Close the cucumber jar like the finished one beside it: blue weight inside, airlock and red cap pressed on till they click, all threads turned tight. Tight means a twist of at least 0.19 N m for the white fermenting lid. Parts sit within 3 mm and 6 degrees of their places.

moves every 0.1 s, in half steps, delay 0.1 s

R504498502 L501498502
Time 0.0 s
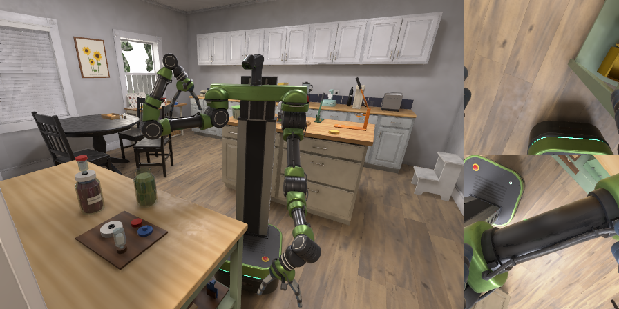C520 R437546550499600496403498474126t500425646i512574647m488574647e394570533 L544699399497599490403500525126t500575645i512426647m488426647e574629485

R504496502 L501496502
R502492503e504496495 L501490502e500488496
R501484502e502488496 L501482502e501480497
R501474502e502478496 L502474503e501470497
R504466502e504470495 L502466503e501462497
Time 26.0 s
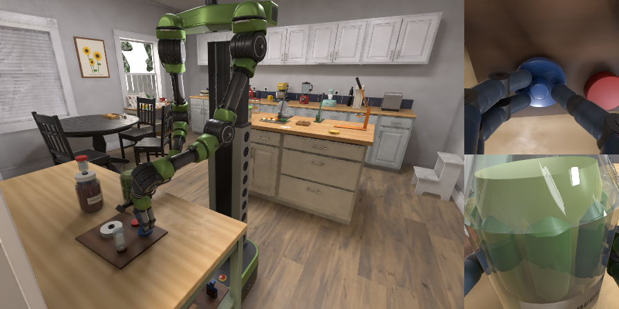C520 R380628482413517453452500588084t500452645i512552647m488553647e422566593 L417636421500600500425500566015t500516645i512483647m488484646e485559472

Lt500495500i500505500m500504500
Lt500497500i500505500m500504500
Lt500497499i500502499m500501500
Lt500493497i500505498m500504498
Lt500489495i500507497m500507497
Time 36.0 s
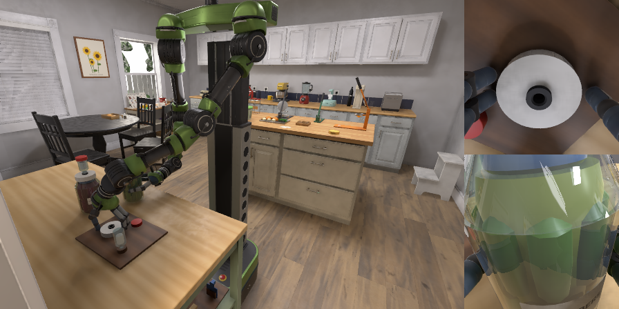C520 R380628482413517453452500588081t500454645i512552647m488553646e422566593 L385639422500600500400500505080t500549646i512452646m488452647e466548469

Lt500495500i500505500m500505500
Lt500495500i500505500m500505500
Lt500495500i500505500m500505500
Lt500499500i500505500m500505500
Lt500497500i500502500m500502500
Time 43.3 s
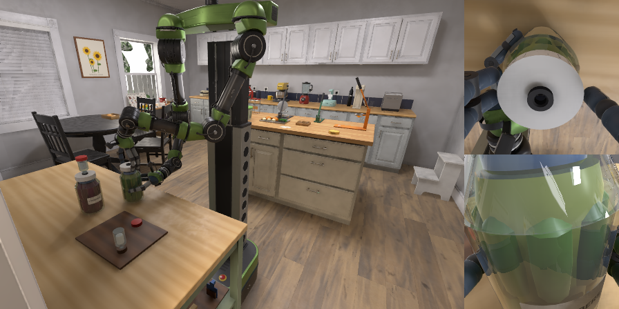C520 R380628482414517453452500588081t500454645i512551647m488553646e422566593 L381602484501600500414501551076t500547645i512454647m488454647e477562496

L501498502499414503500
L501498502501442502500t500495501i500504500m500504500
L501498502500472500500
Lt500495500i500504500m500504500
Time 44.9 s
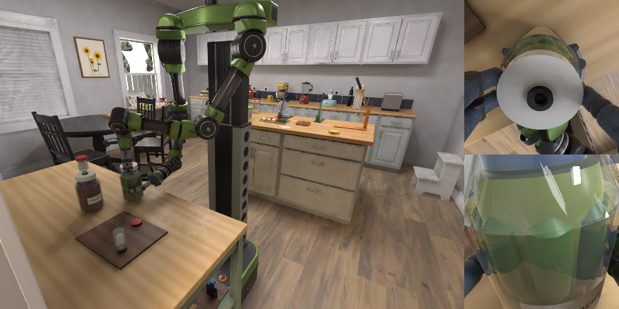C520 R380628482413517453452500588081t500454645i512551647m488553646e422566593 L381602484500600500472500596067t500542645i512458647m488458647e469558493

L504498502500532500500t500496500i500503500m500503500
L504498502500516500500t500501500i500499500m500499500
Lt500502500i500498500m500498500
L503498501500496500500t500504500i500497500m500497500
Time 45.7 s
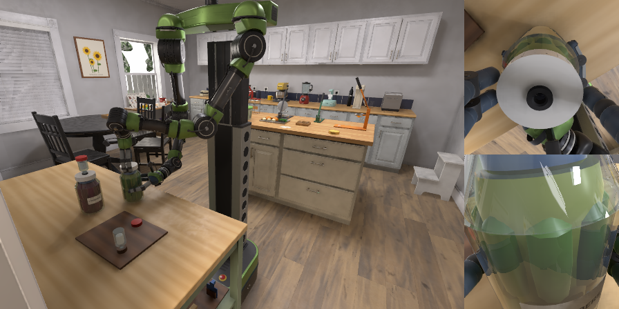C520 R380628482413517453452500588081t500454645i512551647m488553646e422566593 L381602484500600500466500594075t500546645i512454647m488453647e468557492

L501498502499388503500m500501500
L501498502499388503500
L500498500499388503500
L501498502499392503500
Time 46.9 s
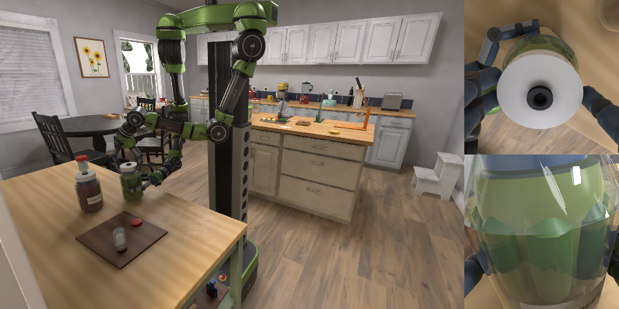C520 R380628482413517453452500588081t500454645i512552647m488553646e422566593 L381602484500600499400500506069t500543646i512457647m488457647e481564500

L504500502500600500500t500484498i500513499m500512499
L504498502501608502500t500483497i500514499m500513499
L504498502503610501500
L504498502503612501500i500513499
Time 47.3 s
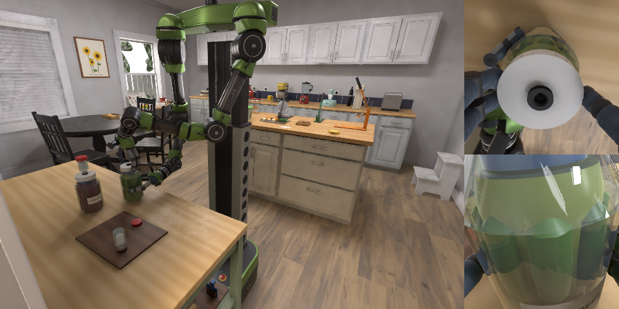C520 R380628482413517453452500588081t500454645i512552647m488553646e422566593 L381602484500600499419501559066t500542645i512458646m488458646e478563497

L503498501500612500500
L503498501500608500500
L503498501502584499500
L503498501503558501500
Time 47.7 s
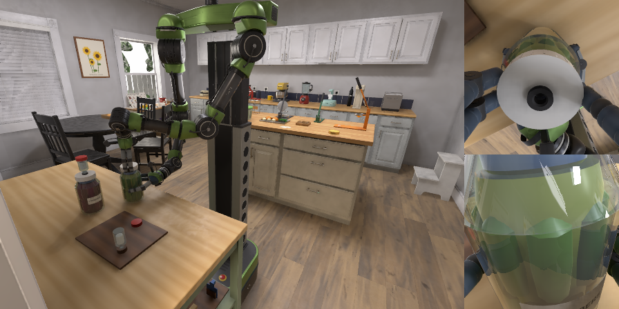C520 R380628482413517453452500588081t500454645i512551647m488553646e422566593 L381602484500600499472501596066t500541645i512458646m488458646e469558493

L503498501503530501500
hold
hold
L503498501500500500500
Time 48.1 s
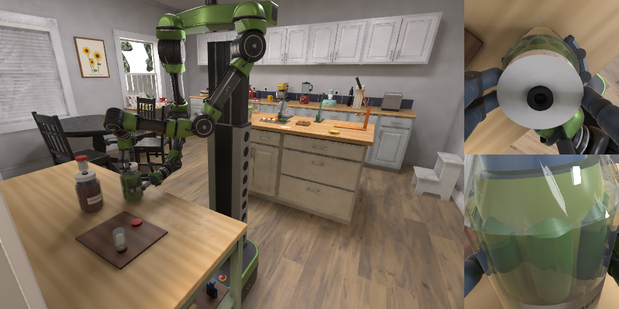C520 R380628482413517453452500588081t500454645i512552647m488553646e422566593 L381602484500600500491500600066t500541645i512458646m488458646e465555492

Ri500473497m500471497
Lt500487498i500510499m500510499
L503498501500502500500t500496500i500503500m500503500
L504498502t500501500i500499500m500499500
Lt500502500i500498500m500498500
L504498502500496500500t500503500i500497500m500497500
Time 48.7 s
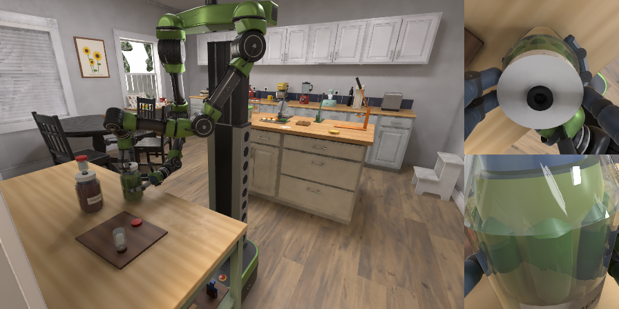C520 R380628482414517453452500588081t500454645i512551646m488553646e422566593 L381602484500600499492501600069t500543645i512457646m488457646e465555492

L503498501500462500500t500504500i500497500m500497500
L503498501500424500500t500503500i500497500m500497500
R503498501500500500500 L503500501501398502500t500502500i500499500m500499500
L503498501501390502500
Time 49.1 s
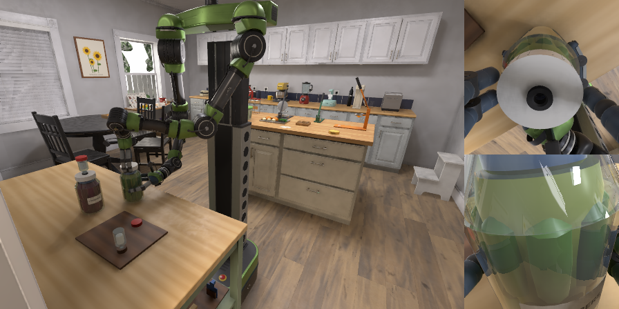C520 R380628482414517453452500588081t500454645i512551646m488553646e422566593 L381602484501600499465501594076t500546645i512453647m488454646e468557492

L501498502501388502500
L500498500499388503500
L500498500499388503500
L503498501499394503500
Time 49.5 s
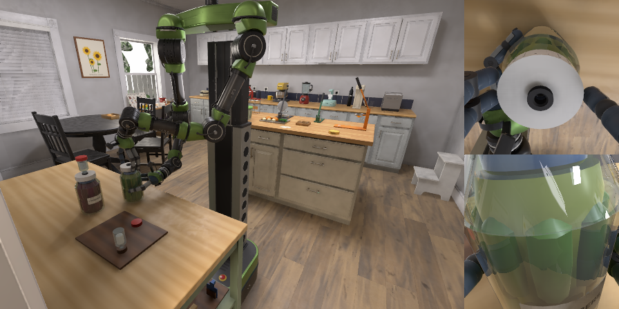C520 R380628482414517453452500588081t500454645i512551646m488553646e422566593 L381602484501600500414501551076t500547645i512453647m488454646e477562496

L503498501499416503500
L501498502498442501500t500495500i500504500m500505500
L501498502500470500500t500494500i500505500
Li500505500m500505500
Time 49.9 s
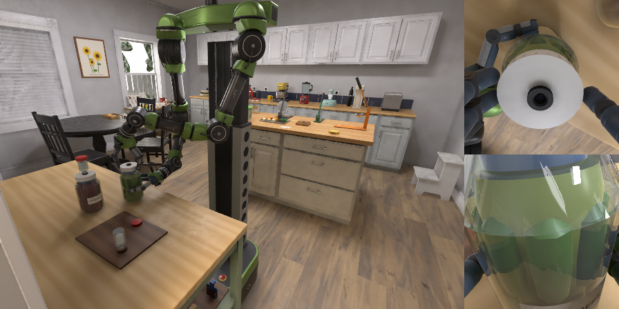C520 R380628482414517453452500588081t500454645i512551646m488553646e422566593 L381602484500600500400500506072t500545645i512455646m488456646e481564500

Lt500499500i500501500m500501500
L503498501498508501500t500494500i500504500m500505500
L504500502500538500500t500488499i500509500m500510500
L504500502500574500500t500483498i500513499m500514499
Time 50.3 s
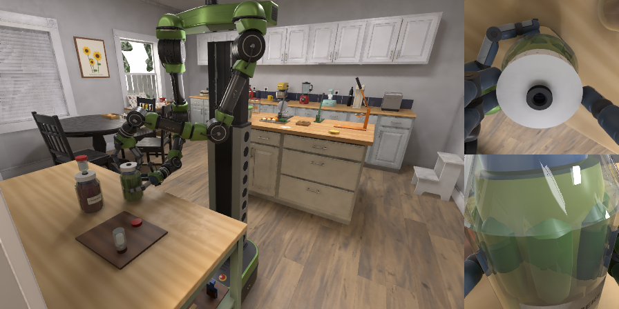C520 R380628482414517453452500588081t500454645i512551646m488553646e422566593 L381602484500600500400500506068t500542645i512456647m488456646e481564500

L504500502500600500500
L504500502500610500500t500483498i500513499m500514499
L504500502500610500500
L504500502501610502500
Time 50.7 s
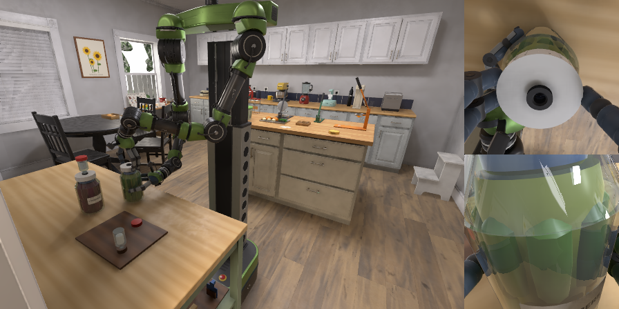C520 R380628482414517453452500588081t500454645i512551646m488553646e422566593 L381602484500600499419501559066t500541645i512458647m488458647e478563497

L503498501503612501500
L503498501502608499500
L503498501502586499500
L503498501500558500500t500487498i500510499m500510499
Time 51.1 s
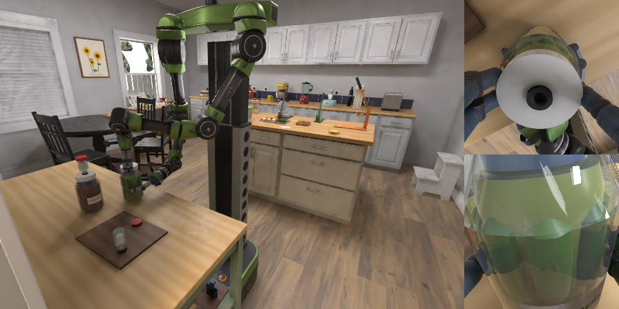C520 R380628482414517453452500588081t500454645i512551646m488553646e422566593 L381602484500600500472500596066t500541645i512458647m488458647e469558493

L503498501500532500500t500496500i500504500m500504500
Lt500501500i500499500m500499500
L503498501500506500500t500502500i500498500m500498500
L503498501500496500500t500503500i500497500m500497500
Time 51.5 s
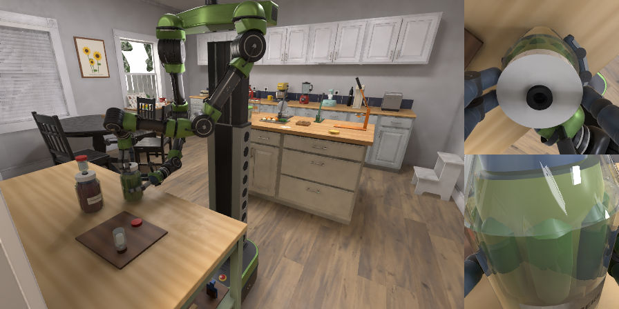C520 R380628482414517453452500588081t500454645i512551646m488553646e422566593 L381602484500600500492500600069t500543645i512456647m488456647e465555492

L503500501500462500500t500503500i500497500m500497500
L503500501500424500500
L503500501500398500500t500503500i500499500m500499500
L503498501501388502500
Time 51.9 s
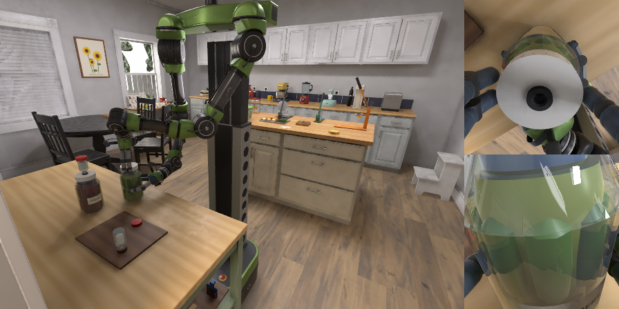C520 R380628482414517453452500588081t500454645i512551646m488553646e422566593 L381602484501600500466501594075t500546645i512453647m488453647e468557492

L501498502499388503500
L501498502499388503500
L500498500498388501500
L501498502499392503500
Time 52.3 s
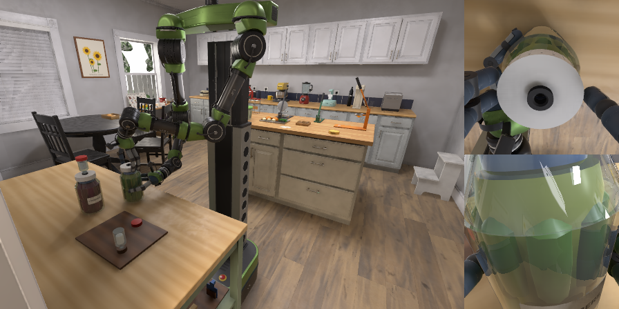C520 R380628482414517453452500588081t500454645i512551646m488553646e422566593 L381602484501600500414501552077t500547645i512453647m488453647e477562496

L503498501499414503500
L501498502499442503500t500495500i500504500m500504500
L503498501i500505500m500505500
Lt500495500
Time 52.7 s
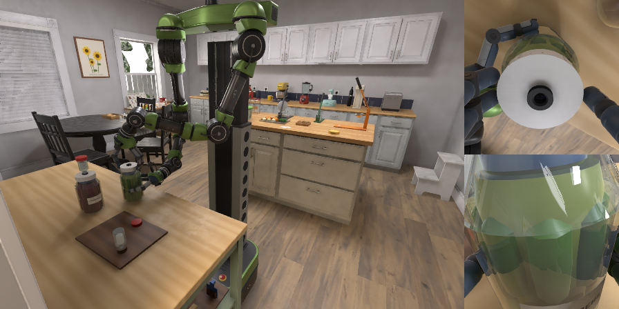C520 R380628482414517453452500588081t500454645i512551646m488553646e422566593 L381602484500600500400500506073t500545645i512455647m488455647e481564500

Lt500495500i500499500m500505500
L503498501500506500500t500496500i500502500m500502500
L503498501500538500500t500490499i500508499m500507499
L504500502500574500500t500485498i500513499m500511499
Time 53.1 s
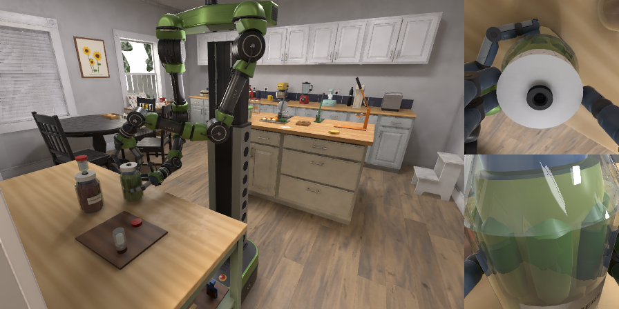C520 R380628482414517453452500588081t500454645i512551646m488553646e422566593 L381602484500600500400500506069t500543645i512456647m488457647e481564500

L504500502500600500500t500484498i500513499m500512499
L504498502500608500500t500483498i500514499m500513499
L504498502500610500500
L504498502500612500500
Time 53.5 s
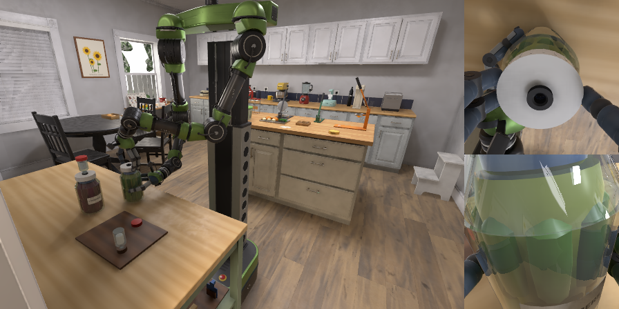C520 R380628482414517453452500588081t500454645i512551646m488553646e422566593 L381602484500600499419501559066t500541645i512458646m488458647e478563497

L503498501502612499500
L503498501502608499500
L503498501503584501500
L504498502501558502500
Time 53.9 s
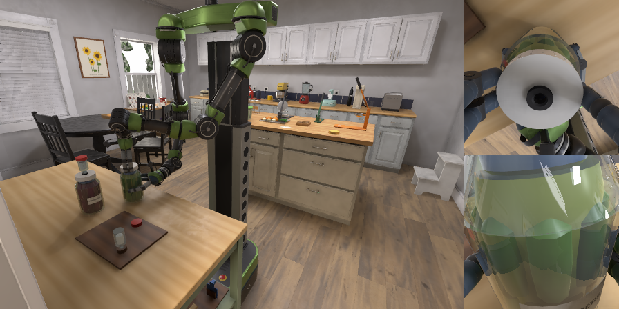C520 R380628482414517453452500588081t500454645i512551646m488553646e422566593 L381603484500600500472500596066t500541645i512457647m488458647e469558493

L503498501500530500500
hold
hold
hold
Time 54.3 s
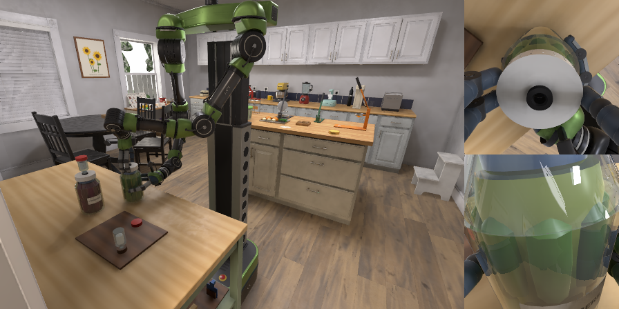C520 R380628482414517453452500588081t500454645i512551646m488553646e422566593 L381603484500600500491500600066t500541645i512457647m488458647e465555492

L503498501500502500500t500487498i500510499m500510499
Lt500496500i500504500m500503500
Lt500501500i500499500m500499500
L503498501500496500500t500502500i500498500m500498500
L503498501500462500500t500503500i500497500m500497500
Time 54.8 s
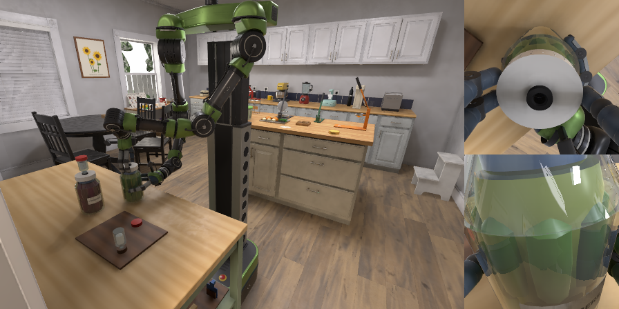C520 R380628482414517453452500588081t500454645i512551646m488553646e422566593 L381603484500600500492500600068t500542645i512456647m488457647e465555492

L503498501500424500500t500503500i500497500m500497500
L503500501500398500500
L503498501501390502500t500503500i500499500m500499500
L501498502499388503500t500502500
